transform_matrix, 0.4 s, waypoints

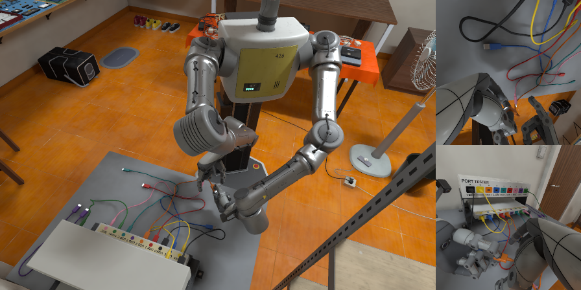R 399 -254 112, 45 3 -89, 21 -97 7, 53, tips 11 4 134, 16 99 135, 7 47 80, -11 43 71. L 413 -246 108, -96 -28 1, -2 10 100, 0, tips 18 -41 122, 19 -61 124, 7 -48 68, -11 -47 60. Base. Camera 879 -369 923, -63 17 -76, 21 98 4
right matrix: 0.870 0.210 0.446 0.399 0.221 -0.975 0.029 -0.254 0.441 0.074 -0.894 0.112; gripper: 0.053; thumb: 0.011 0.004 0.134; index: 0.016 0.099 0.135; middle: 0.007 0.047 0.080; ring: -0.011 0.043 0.071
left matrix: 0.278 -0.023 -0.960 0.413 -0.955 0.097 -0.279 -0.246 0.099 0.995 0.005 0.108; gripper: 0.000; thumb: 0.018 -0.041 0.122; index: 0.019 -0.061 0.124; middle: 0.007 -0.048 0.068; ring: -0.011 -0.047 0.060
base: 0.000 0.000 0.000

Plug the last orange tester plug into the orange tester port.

right matrix: 0.870 0.210 0.447 0.400 0.221 -0.975 0.029 -0.254 0.442 0.074 -0.894 0.112; gripper: 0.030; thumb: 0.014 0.020 0.134; index: 0.016 0.082 0.136; middle: 0.007 0.047 0.079
left matrix: 0.278 -0.022 -0.960 0.413 -0.955 0.097 -0.279 -0.246 0.099 0.995 0.006 0.108; thumb: 0.016 -0.051 0.119; index: 0.021 -0.050 0.118
